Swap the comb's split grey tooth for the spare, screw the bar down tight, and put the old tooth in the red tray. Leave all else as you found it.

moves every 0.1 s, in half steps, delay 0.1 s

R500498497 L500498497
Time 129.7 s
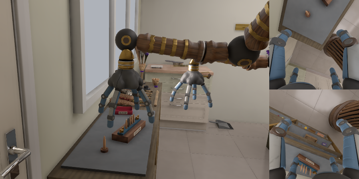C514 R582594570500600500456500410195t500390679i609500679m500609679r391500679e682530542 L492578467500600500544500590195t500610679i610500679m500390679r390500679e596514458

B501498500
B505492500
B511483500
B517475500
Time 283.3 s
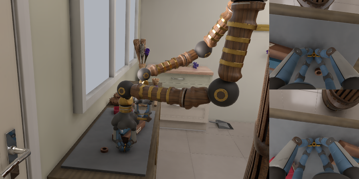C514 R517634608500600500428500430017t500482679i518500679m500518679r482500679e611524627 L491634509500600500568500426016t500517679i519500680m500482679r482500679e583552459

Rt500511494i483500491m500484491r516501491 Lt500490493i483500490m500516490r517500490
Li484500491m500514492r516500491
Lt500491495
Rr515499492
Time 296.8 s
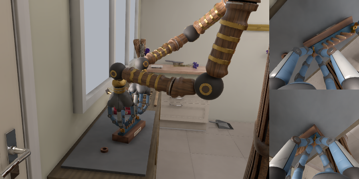C514 R507615583493598483595501469019t500480679i519500679m500519678r480500679e594500641 L486614534507598518509482598020t500520679i520500679m500480679r480500679e573549470

R503524498499522498500 L500526500502526503500
R502528496499522498500 L500528497501522504500
R502522496498522497500 L500522497502522506500
R503512498497548492500 L503514498504548509500
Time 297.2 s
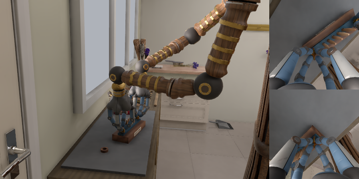C514 R507620582493598482589498454019t500480679i519500679m500519678r480500679e595504638 L486620534508598517527482595020t500520679i520500679m500480679r480500679e573549470

R502504499495578486500e516530484 L502504499508578514500
R502500499494590485500 L502498499509590516500
R502498499493592483500m499500500 L500498497509592516500
R503498498493594483500t500501500 L502498499507594517500
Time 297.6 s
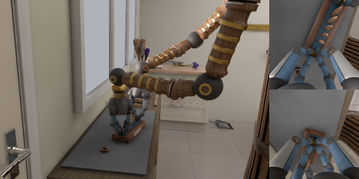C514 R507621582493598483552489415020t500480679i519500679m501520679r480500679e599510636 L486620534508598518574483566020t500520679i520499679m500480679r480501679e572549470

R503500498493596483500e520534476 L500498497507594517500
R502500496494594485500 L502498499507594517500i499501500
R500498497494594485500t500501500 L502498499507594517500r501498500
R500498497493594483500m499500500 L500500497509594516500
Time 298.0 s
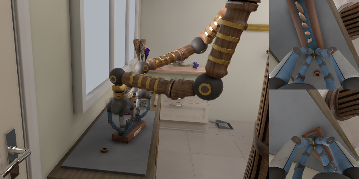C514 R508621582492598482481481404020t500480679i519500679m500520679r480500679e605518631 L486620534507598517600493500020t500520679i520500679m500480679r480501679e572549469

R502498499493594483500 L500500497509594516500
R502500499494594485500e513532466 L502498499507592517500i499501500
R500500497494594485500 L502498499507592517500
R500498497493594483500m499499500 L502498499507594517500
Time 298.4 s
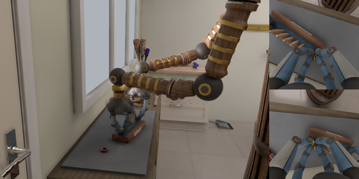C514 R507621582492598482415484449020t500480679i519500679m500520679r480500679e611528621 L486620534507598518569508428020t500520679i520500679m500480679r480500679e572549468

R502498496493594483500 L502498499507594517500r501498499
R502498496494594485500e509528460 L502498499507594517500
R502498496494594485500 L500498497509594516500
R500498497493594483500 L502500499507594517500
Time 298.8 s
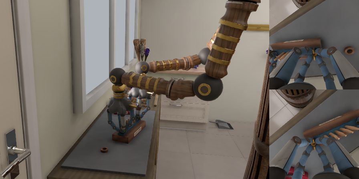C514 R508621582492598482402495518020t500480679i519500679m500520679r480500679e615535612 L486620534508598518504518402020t500520679i520500679m500480679r480500679e571549467

R500500497493594483500 L502500499507594517500
R502500499494592485500t500502499e501518463 L502498499507594517500
R502498499494592485500m501500500 L500498497507592517500
R500498497494594485500 L502498499507592517500
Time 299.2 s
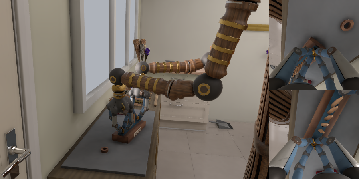C514 R507621582492598482438509578019t500480679i519500679m500520679r480500679e617540602 L486620534507598517437518425020t500520679i520500679m500480679r480499679e571549467

R502498496493594483500e498512465 L502498499509594516500
R502498499493594483500t500501499 L502498499509594516500i500501499
R500498500496594483500m499500500 L502500499507594517500
R503500498496594483500e496508476 L502500499507594517500
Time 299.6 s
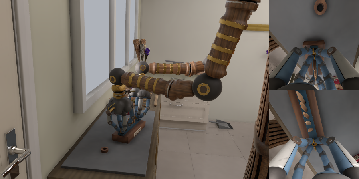C514 R507621582493598482506518598019t500481679i519500679m501520679r480500679e617543594 L486620534508598517402510486020t500520679i520500679m500480679r480499679e570549466

R502498499494594485500m498499500 L502498499507592517500r501500500
R502496499496560491500 L502496499505558511500
R503490498500506500500m498499499 L502490499501506502500
R503478498503472505500 L502478499499474496500
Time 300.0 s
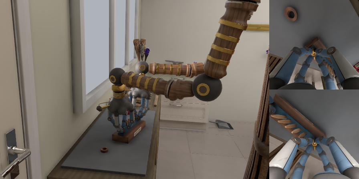C514 R507620582492598483545519587019t500481678i519500679m500520679r480500679e617544591 L486620534508598517403503526020t500520679i520500679m500480679r480499679e570549466

R502466499503464505500t500499500 L502466499498464494500i499501500
R502468499504450509500m499499499e494490526 L502470499496448491500i499500500r500501500
R502484499505426514500m501500500e494488533 L502484499494426487500i500499500
R503496500506412515500e492486537 L503496500491412484500
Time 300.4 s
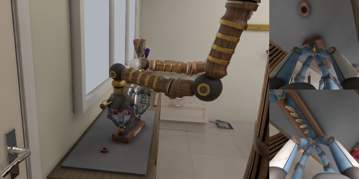C514 R507615582492598483506517598019t500480678i519500679m499519678r480500679e618543595 L486614534507598518402510485020t500520679i519500678m500480679r481500679e570549466

R503500500506408515500 L503500500493408483500
R500498500506406515500 L502498499493408483500
R502498499507406517500e489480544 L502498499493408483500
R502498499507408517500 L502498499493406483500
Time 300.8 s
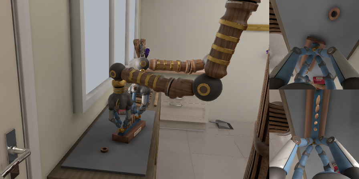C514 R507615582492598483446510583019t500480678i519500679m500519678r480500679e617541600 L486614534507598517430518431020t500520679i520500678m500480679r481500679e570549467

R503498500506408515500 L502500499493406483500
R503498498506406515500e484472550 L500500497491408484500
R502498499507406517500 L502498499491408484500e499498513
R503498500507408517500 L502498499493406483500
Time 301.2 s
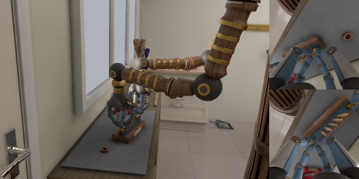C514 R507615582492598483402495519019t500480678i519500679m500519678r480500679e615535613 L486614534507598517503517401020t500520679i520500678m500480679r481500679e571549468

R502498499506408515500 L502498499493406483500
R502498499506408515500e476462546 L503498498493408483500
R502498499506406515500 L503498498494408485500
R502498499507406517500 L500500497491408484500
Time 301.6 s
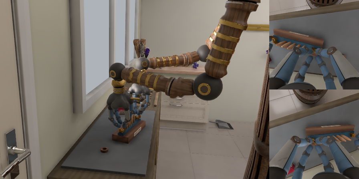C514 R507615582492598483410486459019t500480678i519500679m500519678r480500679e613530620 L486614534508598518562509422020t500520679i520500678m500480679r481500679e571549469

R502498499507408517500 L502500499493408483500
R502498499507408517500e470458538 L502498499494406485500
R502496499506408515500 L503498498493406483500
R502496499506408515500 L502498499493408483500
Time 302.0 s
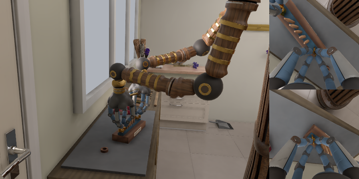C514 R507615582492598483469481407019t500480678i519500679m500520678r480500679e607519631 L486614534508598518599494490020t500520679i520500678m500480679r481500679e572549469

R500498497507406517500 L500498497491408484500
R500498497507406517500 L500498497491406484500
R503498498508408514500e467458523 L502498499494406485500
R503498498509408516500 L502500499494408485500
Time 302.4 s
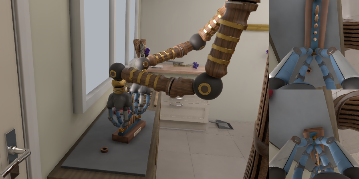C514 R508615582493598483540487409019t500480678i519500679m500520678r480500679e601510637 L486614534507598517580484557020t500520679i520500678m500480679r481500679e572549470

R502498499507408517500 L502500496493408483500
R500498497506406515500 L502498499493408483500
R502498499505416514500 L500498497492416486500
R502498499504442509500e479474508 L500498497496440491500
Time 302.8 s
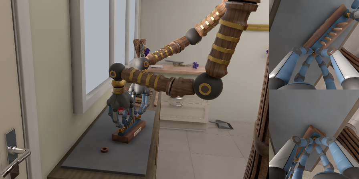C514 R507615582493598483589499455019t500480678i519500679m500519678r480500679e596503640 L486614534508598517524481595020t500520679i520500678m500480679r481500679e572549471

R503498498502468506500 L503498498497466495500
R502496499501486504500
L502498499500498500500
hold
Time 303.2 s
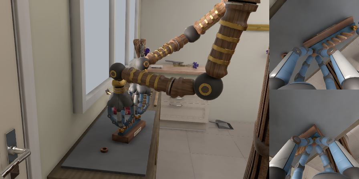C514 R508615582492598483595502469019t500480678i519500679m500519678r480500679e595500641 L486614534507598517509482598020t500520679i520500678m500480679r481500679e573549471

hold
R500512497500508497500 L500512497501508502500
R502526496499516496500 L500526497502516503500
R503530498499518496500 L502530496502516503500
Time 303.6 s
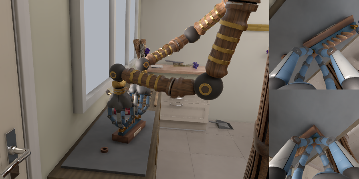C514 R508617582493598483594501465019t500480678i519500679m500519678r480500679e595501641 L486616534508598517513482597020t500520679i520500678m500480679r481500679e573549471

R502522499498520497500 L502522499502520503500
R502512499497548492500 L502512499504548509500
R502502499495578486500 L502502499508578514500
R503500498494592485500e519532482 L503498498509592516500
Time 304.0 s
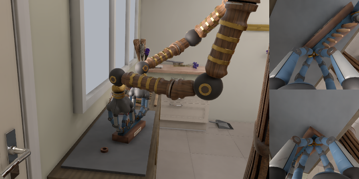C514 R508621582493598482574493433019t500480678i520499679m500520678r480500679e598508636 L486621534508598518549481585020t500520679i520500678m499480679r481500679e572549470

R502500499494594485500i500502500 L502498499507594517500
R502498499494594485500 L502500499508594519500
R503498498493596483500 L500500497509594516500m502501500
R502498496493596483500e517536471 L502498499507594517500
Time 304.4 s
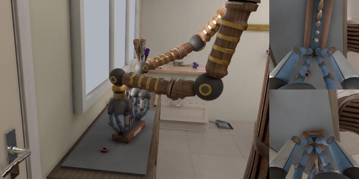C514 R508621582493598482519484403019t500480678i520499679m500519678r480501679e602514633 L486621534507598518591486539021t500520679i520500678m499480679r481500679e572549469

R500500497493594483500i499502499 L502498499507594517500
R499500498496594483500 L502498499507596517500
R502498499496594483500r501498499 L502498499509596516500t500500499
R502498499493594483500e515532465 L502498499509594516500
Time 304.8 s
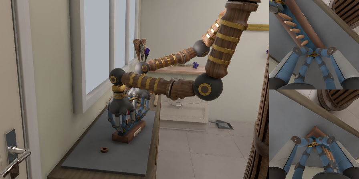C514 R508621582493598483449482416019t500480678i521500679m500519678r480501679e608523627 L486621534507598517595499468021t500520679i520500678m500479679r481500679e572549469

R502498499493594483500 L502498499507594517500m502502499
R502498499494596485500 L502498499508594519500
R503500498494596485500i498501500e513532459 L502500499507594517500t500499500
R503500498494594485500 L500498497507594517500m501502499
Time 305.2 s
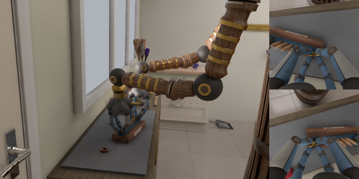C514 R508621582493598482402489482019t500480678i520501679m500520678r480500678e613532616 L486621534507598518541513410021t500520678i520500678m500480679r481500679e571549468

R502498499495594482500 L500498497507596517500
R500498497493594483500 L502498499509596516500
R500500497494594485500r501498500e504520461 L502500499509594516500
R503500498496594483500 L502500499508594519500
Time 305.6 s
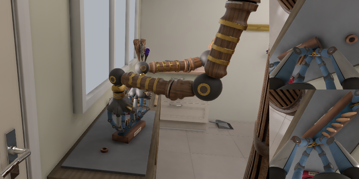C514 R507621582493598482414503551019t500480678i519501679m500519678r480500679e616538607 L486621534508598518470519407020t500520679i520500678m501481679r481500679e570549467

R503498498496594483500 L502498499508594519500t500499500m500501499
R503498498494594485500r501499500e499516464 L502498499507594517500
R502498499494594485500i499500499 L502498499507594517500
R502500499494596485500 L502498499507594517500
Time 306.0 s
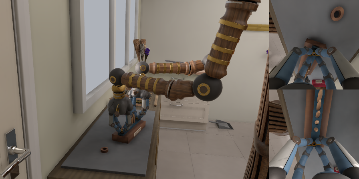C514 R508621582493598482470515594019t500480678i519500679m500520678r480500679e617542598 L486621534508598517414515451019t500520679i520500678m500481678r481500679e570549467

R502500499493596483500i500500499e496508473 L502498499507594517500
R502498499493594483500 L502498499510596518500
R502498499494594485500 L502498499510594518500m500501500
R503496498498560490500 L502496499505560511500
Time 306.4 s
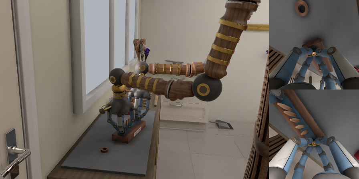C514 R508621582493598482533519592019t500480678i519499678m500520678r480500679e617544593 L486621534508598518401505513019t500520679i520500678m500481678r481500679e570549466

R502490499502506499500i500502500r501500499 L502490499501506502500
R502478499503472505500e495492518 L502480499497472495500m501500500
R502464499503464508500e498492521 L503466498495464493500
R502468499502450510500i500499500e497492524 L503468500496450491500t500501500
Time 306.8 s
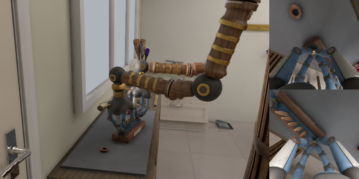C514 R507617582493598483533519592019t500480678i520501678m500520678r481500678e618544592 L486616534507598518401505513019t500519679i520500678m500481679r481500679e570549466

R502486499504426512500e493490529 L503484500495426486500m500499500
R503496500508410514500r499500501e491486536 L502496499494412485500
R502498499507406517500 L500500497493408483500
R501498502506408515500 L502500499493408483500e498498514
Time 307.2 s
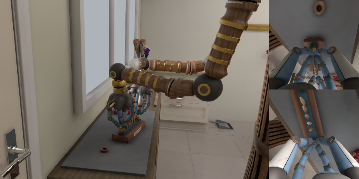C514 R507615582492598483471514595019t500480678i520500678m500520678r480500679e617542598 L486615534507598518413515452020t500520679i520500678m500480679r481500679e570549466

R502500499506408515500 L503498500491408484500
R502498499506408515500e489478547 L503498500491406484500
R504498499506406515500 L500498497493406483500
R503498500507406517500e487472551 L500500497493408483500
